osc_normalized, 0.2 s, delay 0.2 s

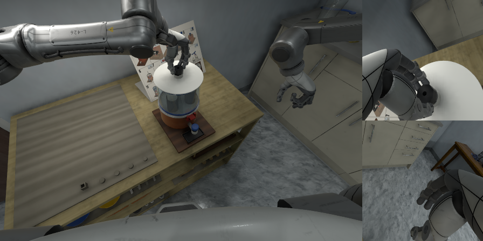R 490 -465 205, 0 0 -100, -51 -86 0, 42, tips 14 22 134, 26 79 135, 7 80 135, -11 44 71. L 594 -42 315, -2 0 -100, -72 69 2, 30, tips 15 -27 134, 26 -74 135, 7 -73 134, -11 -44 64. Base. Head -6 55. Camera 127 -8 666, 56 -6 -83, -10 -100 0

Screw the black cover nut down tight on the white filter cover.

[-0.001, -0.003, -0.001, 0.000, 0.000, 0.000, 0.19, 0.000, 0.000, 0.000, 0.000, 0.000, 0.000, 0.000, 0.000, 0.000, 0.000, 0.000, 0.000, 0.000, -0.007, 0.000, -0.010, 0.003, -0.631, 0.71, -0.005, 0.016, 0.008, 0.000, 0.000, 0.000, 0.000, 0.000, 0.000, 0.000, -0.003, -0.006, 0.000, 0.000, 0.000, 0.000, 0.000]
